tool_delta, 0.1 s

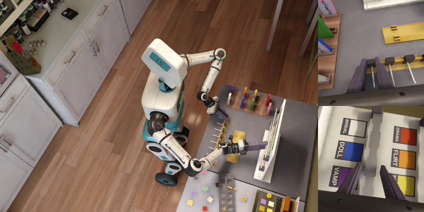R 436 1743 788, 100 0 5, 0 -100 0, 48. L 238 1845 1065, 62 74 -25, -37 0 -93, 21. Base. Camera 1897, -11 83 54, 99 13 0

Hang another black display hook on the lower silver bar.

R500499475500500501488 L513500485500500500494 B500500500
